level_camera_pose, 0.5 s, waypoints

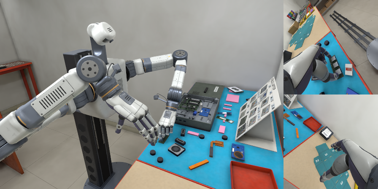R -33 324 439, 0 100 0, 94 0 -33, 96, tips 15 -12 123, 21 106 124, 4 106 125, -13 107 122, -28 104 102. L 90 602 793, -1 100 0, 50 0 87, 36, tips 15 -11 124, 15 -82 125, 7 -43 75, -10 -40 66, -21 -39 60. Base. Camera 628, -2 41 91, 100 5 0
R492581360500600500594500467096t500500500i500500500m500500500r500500500l500500500 L523650448499600500550500587036t500500500i500500500m500500500r500500500l500500500 B500500500

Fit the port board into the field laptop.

L522652448499600500550500587019t500496500i500505500r500500501l501500500
